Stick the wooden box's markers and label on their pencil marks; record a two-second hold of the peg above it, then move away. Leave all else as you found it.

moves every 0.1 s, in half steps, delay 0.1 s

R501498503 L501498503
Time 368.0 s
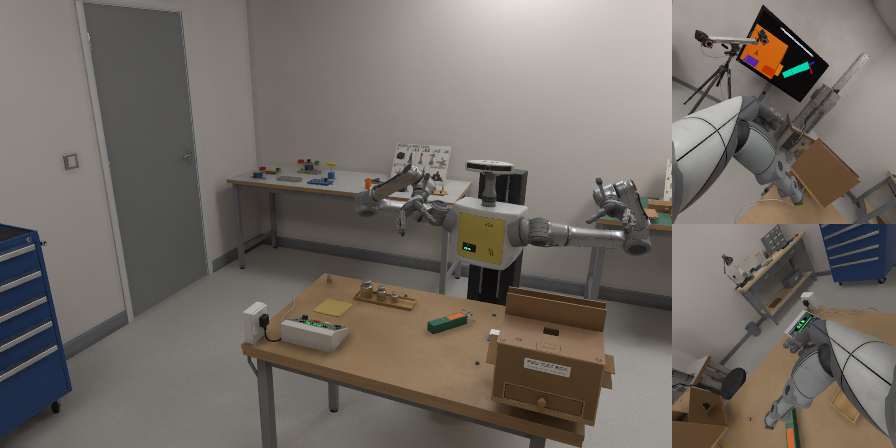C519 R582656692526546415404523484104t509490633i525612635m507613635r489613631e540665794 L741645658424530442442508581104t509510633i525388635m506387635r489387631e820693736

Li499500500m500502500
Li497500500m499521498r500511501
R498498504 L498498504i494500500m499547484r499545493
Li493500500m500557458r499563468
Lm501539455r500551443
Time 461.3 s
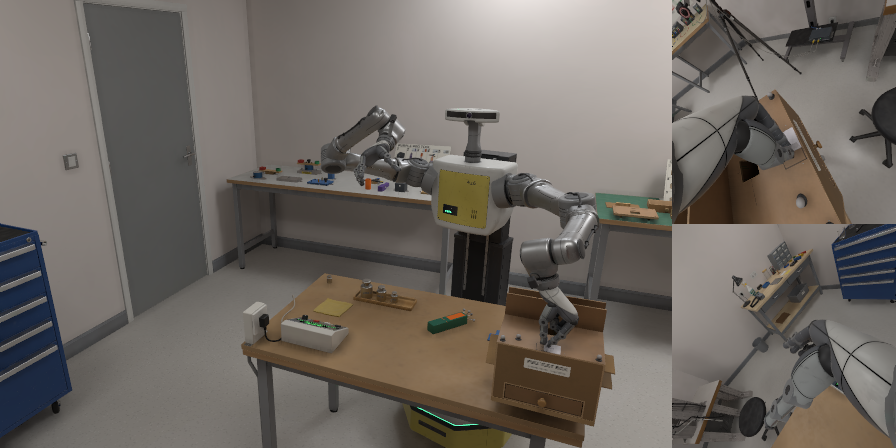C519 R540594644521546414403523488104t509490633i525612635m507613635r489613631e503602748 L639681528473596507411472537000t517456634i518444635m507452568r489453560e685616602

hold
hold
L499496506
L499496506
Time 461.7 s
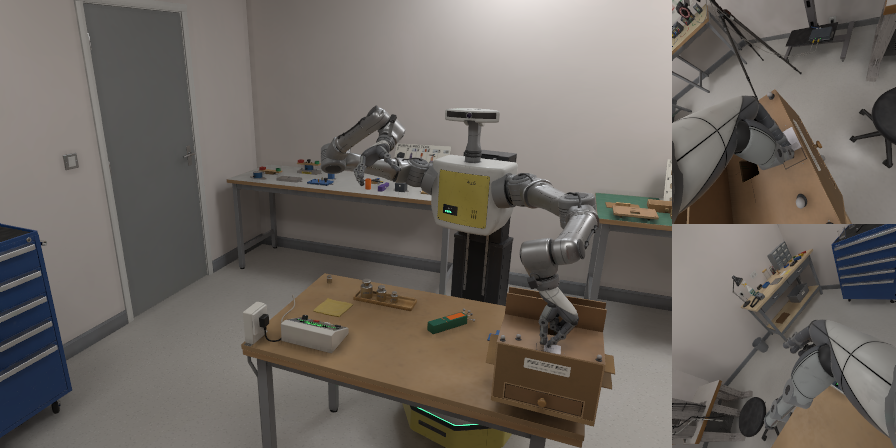C519 R540594644521546414403523488104t509490633i525612635m507613635r489613631e503602748 L639682528473596507411472537000t517456634i518444635m507452568r489453560e685616602

L500500504
L501504503
L501506503
L500508504
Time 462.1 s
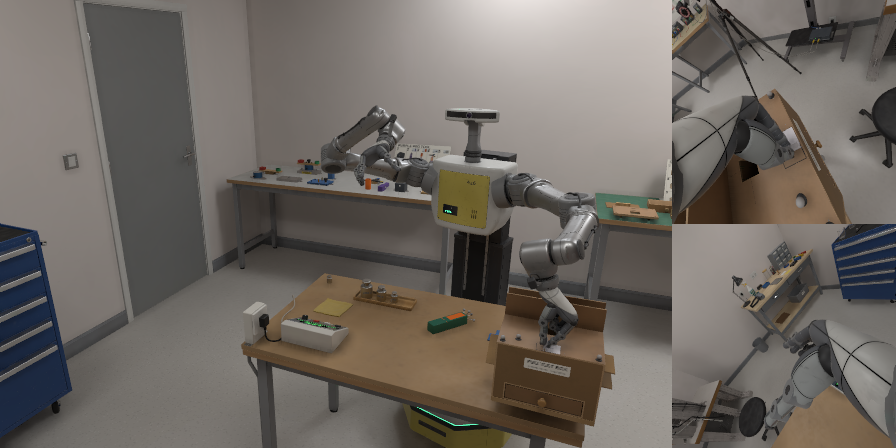C519 R540594644521546414403523488104t509490633i525612635m507613635r489613631e503602748 L639682528473596507411472537000t517456634i518444635m507452568r489453560e685617602

hold
hold
Lt500503500i500499500
Lt499508501i500499500
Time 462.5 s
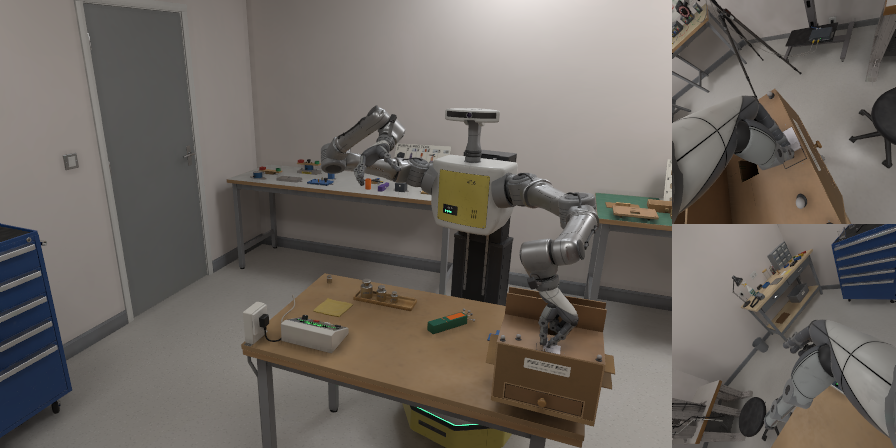C519 R540594644521546414403523488104t509490633i525612635m507613635r489613631e503602748 L639682528473596507411472537000t517456634i518445635m507452568r489453560e685617602

Lt498510502
Lt498510502i500500501
Lt498510501
L500506504t498510501i500499500
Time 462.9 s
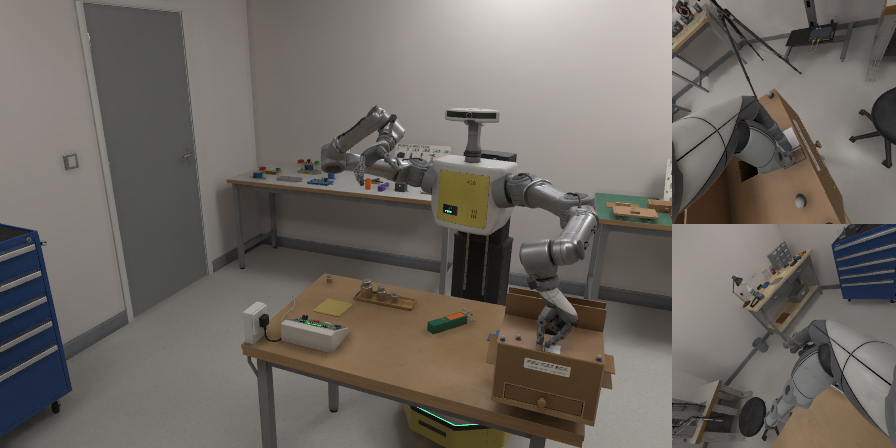C519 R540594644521546414403523488104t509490633i525612635m507613635r489613631e503602748 L639682528473596507411472537000t516466636i518447635m507452568r489453560e685617602

Lt498510501
Lt498510501
hold
hold
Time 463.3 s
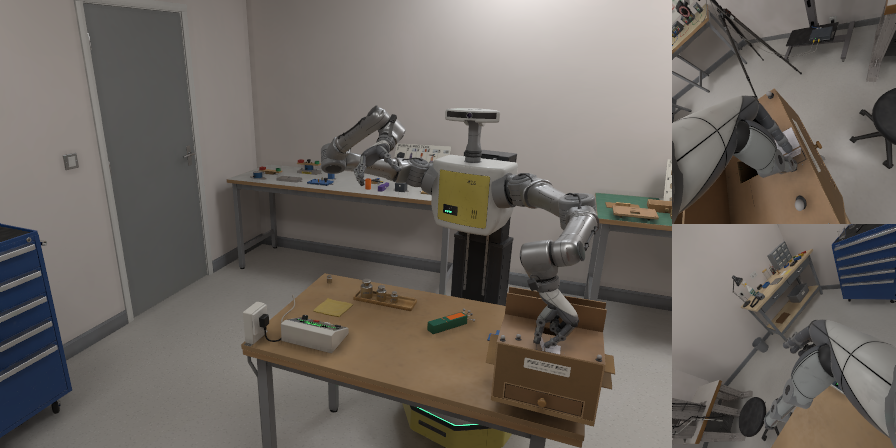C519 R540594644521546414403523488104t509490633i525612635m507613635r489613631e503602748 L640683528473596507411472537007t514474636i519449633m507452568r489453560e685617602

Lt498510500
Lt498510500
Lt498510500
Lt499510500i500498501
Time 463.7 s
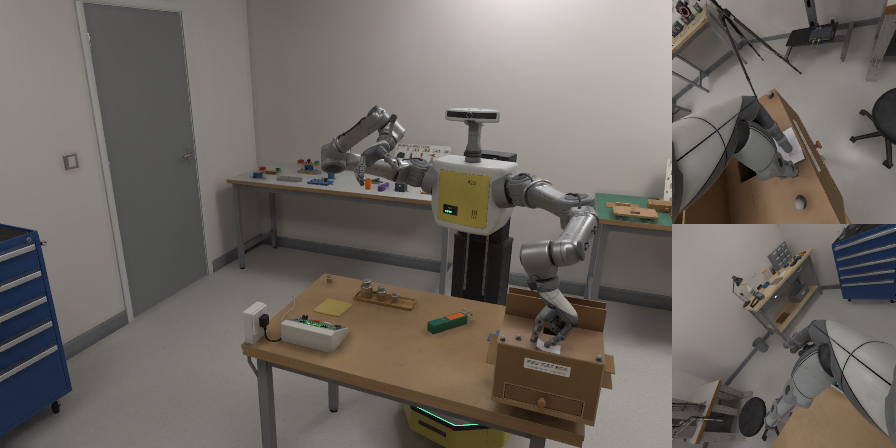C519 R540594644521546414403523488104t509490633i525612635m507613635r489613631e503602748 L639683528473596507411472537016t513482636i519448633m507452568r489453560e685617602

Lt499508499
Lt499506499
Lt499505499
Lt499506499
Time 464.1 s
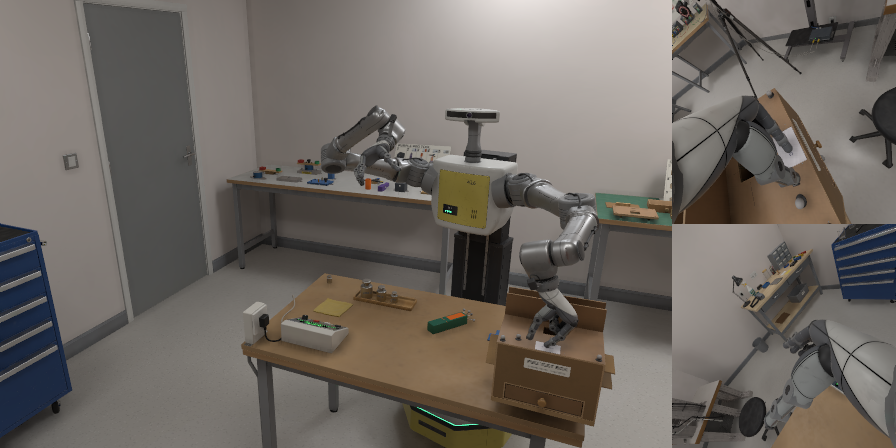C519 R540594644521546414403523488104t509490633i525612635m507613635r489613631e503602748 L639683528473596507411472537025t512491636i519448634m507452568r489453560e685617602

Li500499500
Lt500502499
L501498503t500503499i499496502m500501513r500504511
L507488504t500500499
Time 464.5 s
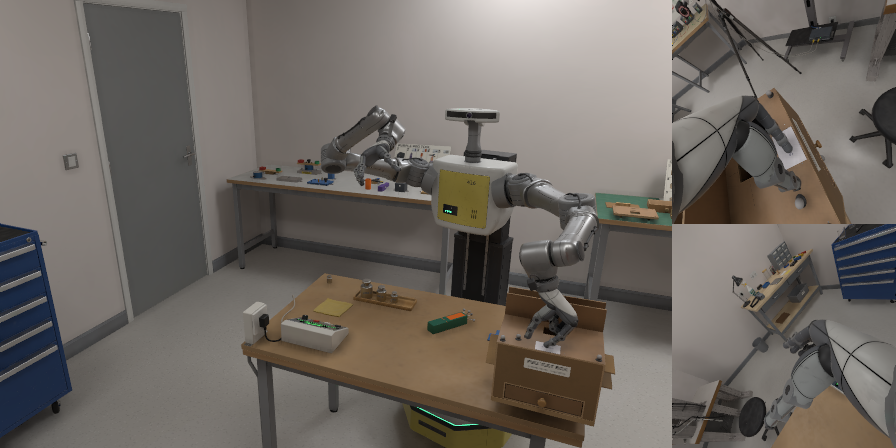C519 R540594644521546414403523488104t509490633i525612635m507613635r489613631e503602748 L639683528473596507411472537029t511496635i519449633m507452568r489453561e685617602

L515484502t501496499i499496502
L523486496t501494500
L523492495t501493500
L521500495t502492500
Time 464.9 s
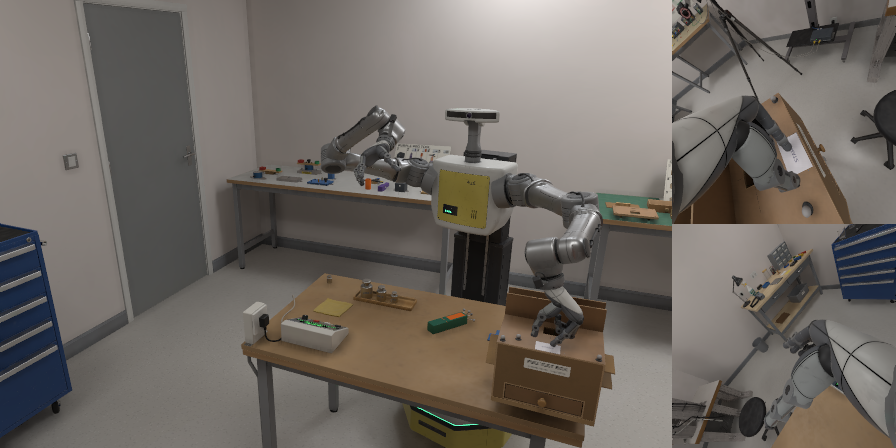C519 R540594644521546414403523488104t509490633i525612635m507613635r489613631e503602748 L643681527473596507411472537027t512492634i518445635m507453581r489457571e687616603

L516506495t502491500
L508510498t502491500
L501508503t501492500
L497504505t501493500
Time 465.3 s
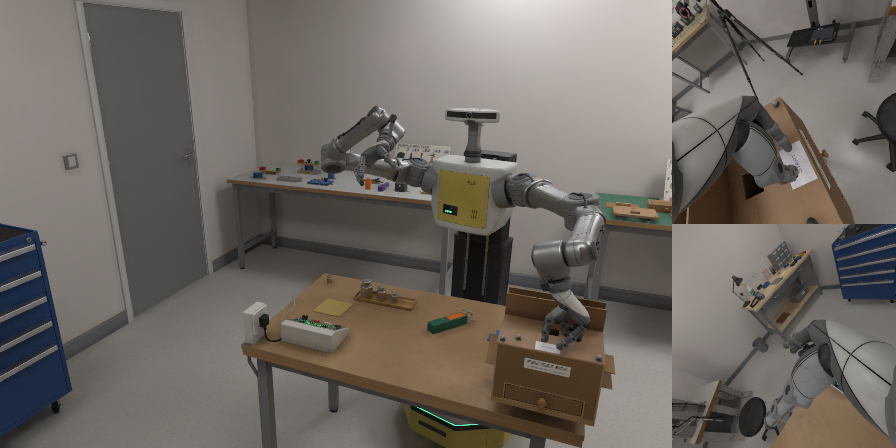C519 R540594644521546414403523488104t509490633i525612635m507613635r489613631e503602748 L646682526473596507411472537016t513481634i518446635m507453581r489457571e688617603

L492504507t501493501
L483504511t501494501
L476504514t501493500
L473504515t501492500
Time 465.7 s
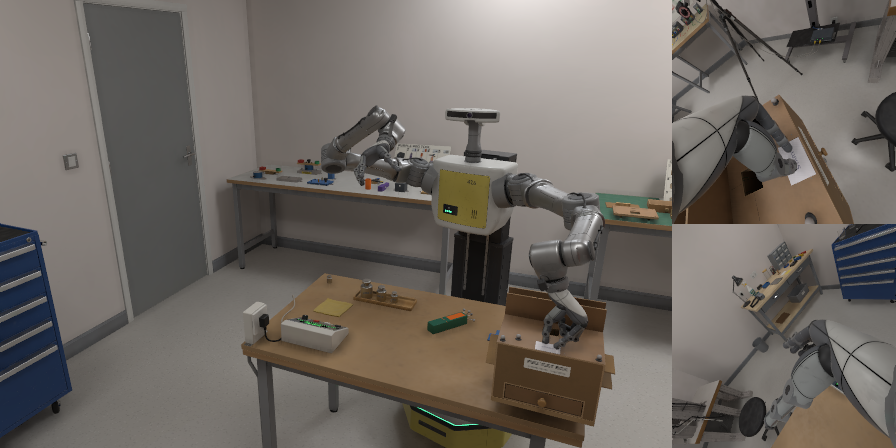C519 R540594644521546414403523488104t509490633i525612635m507613635r489613631e503602748 L644682527473596507411472537007t515473635i519447635m507453581r489457571e688617603

L472504517t501492500
L472504517t501493500
L472504517t501493500
L475504516t501494500
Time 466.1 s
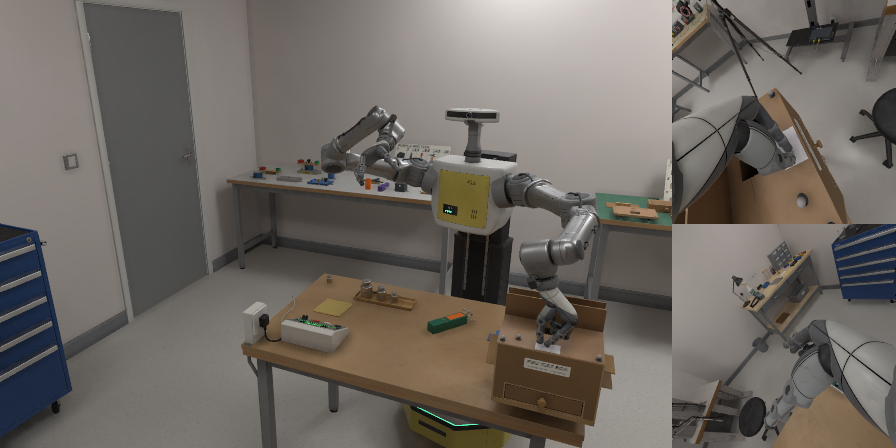C519 R540594644521546414403523488104t509490633i525612635m507613635r489613631e503602748 L639682529473596507411472537000t516464635i519447635m507453581r489457571e686617602

L479504513t501494500
L485504510t501494500
L492502507t501496499
L494494506t501494498i500503499m500500498r500499499
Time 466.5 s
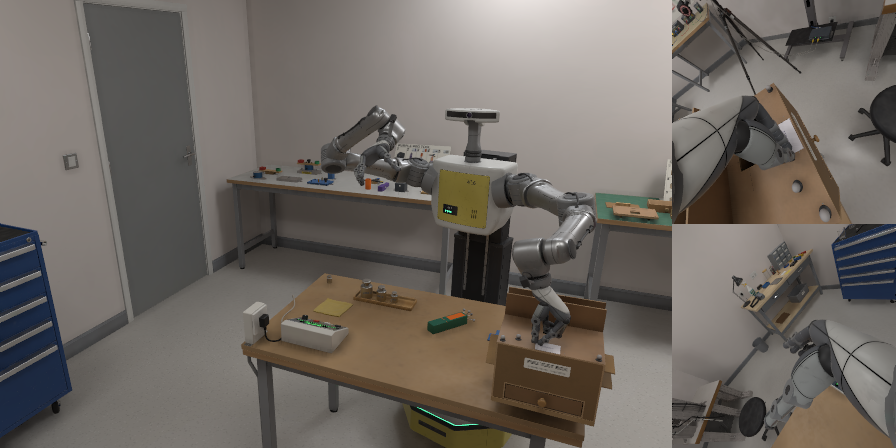C519 R540594644521546414403523488104t509490633i525612635m507613635r489613631e503602748 L636682531473596507411472537000t517459635i518446635m507453581r489457571e684617602

L495482504t501494498m500500496r500500497
L498462504r500500497
L500444504m500500497r500500497
L501434507m500500497r500499498
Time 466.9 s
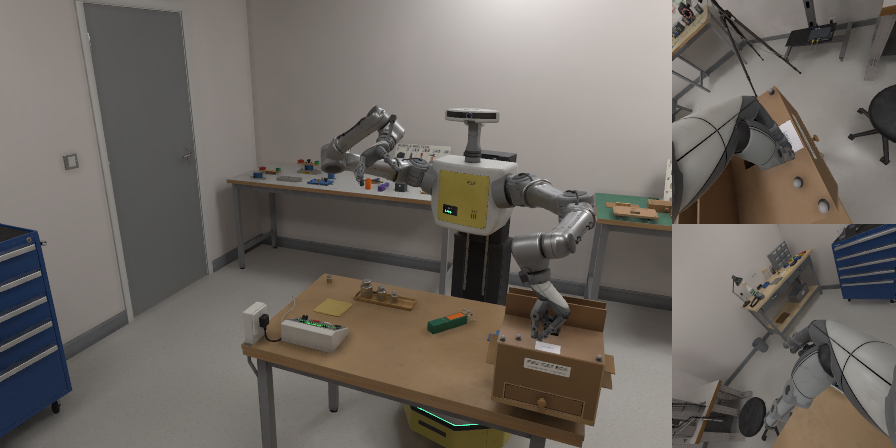C519 R540594643521546414403523488104t509490633i525612635m507613635r489613631e503602748 L635677531473596507411472537000t517458635i518445635m507453577r489457568e684615603

L500440504r500499498
L501470503
Lm500500499
hold
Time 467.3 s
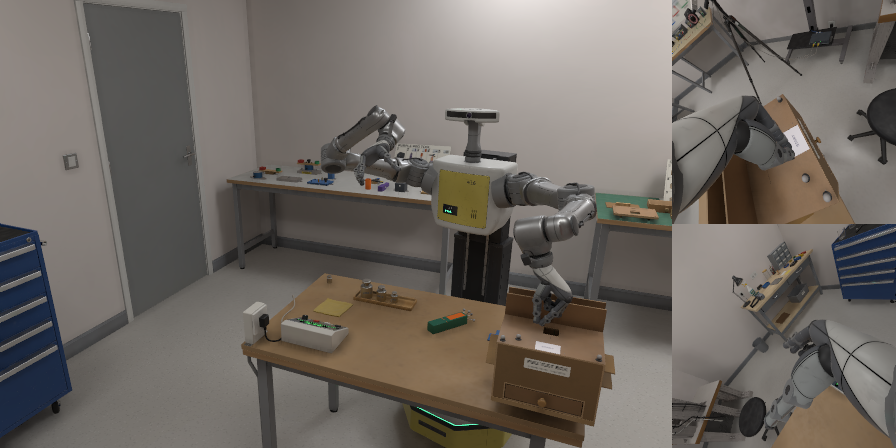C519 R540594644521546414403523488104t509490633i525612635m507613635r489613631e503602748 L635668531473596507411472537000t517458635i518445635m507453574r489456566e684610603

L500498504t501496498
Lt501496499i501502500
Lt499506501i499489502m499501508r500501502
Lt496525503i501469504m498497530r500506518
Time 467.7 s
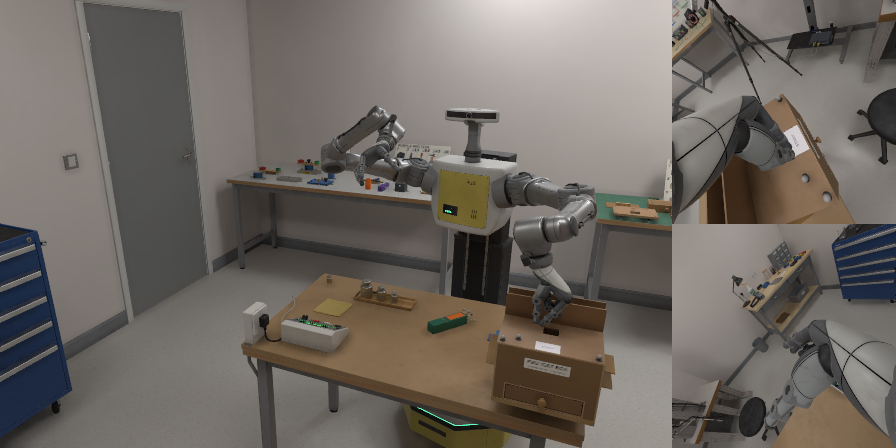C519 R540594644521546414403523488104t509490633i525612635m507613635r489613631e503602748 L635668531473596507411472537000t517458634i518444636m507453574r489456566e684610603

Lt494538501i502451500m498463555r499482554
Lt494540498i506459498m501436549r498444561
Lt496527496i503480497m501443525r500430539
Lt498514497i504490497m501470504r501452509
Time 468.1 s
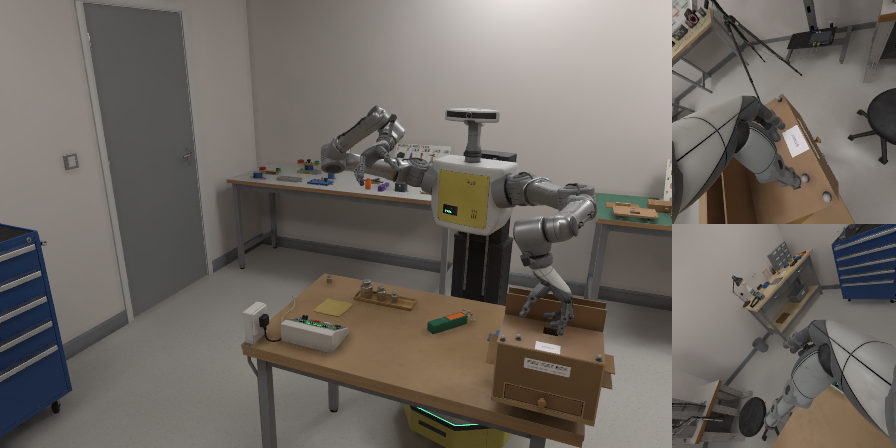C519 R540594644521546414403523488104t509490633i525612635m507613635r489613631e503602748 L635668531473596507411472537084t510500635i522394637m506405635r487421630e684610603

Lt499507498m500490499r501482499
Li502496499m500496500r500493499
Li501500501
Li500501501
